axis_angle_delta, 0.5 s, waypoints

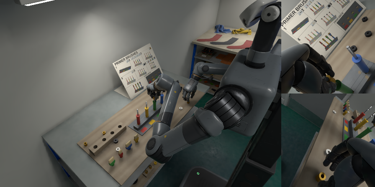R 349 -229 55, 0 1 -100, 26 97 1, 31, tips 17 23 124, 26 70 125, 6 71 124, -13 40 67. L 498 -16 152, 5 -1 -100, -90 44 -5, 9, tips 17 -34 123, 25 -59 125, 6 -59 124, -14 -43 56. Camera 38 711 875, 48 -61 -63, -81 -58 -6

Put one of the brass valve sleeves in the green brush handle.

right position: 0.0 -0.1 -2.4; rotation: -0.85 -0.22 -0.48 0.3; gripper: 2.0; thumb: 0.0 0.6 0.0; index: 0.0 -0.6 0.0; middle: 0.0 -0.6 0.0; ring: 0.0 0.0 0.1
left position: 0.0 0.0 -2.0; rotation: -0.64 -0.77 -0.02 0.1; gripper: 1.7; thumb: 0.0 0.6 0.0; index: 0.1 -0.6 0.0; middle: 0.0 -0.6 0.0; ring: 0.0 0.0 0.0
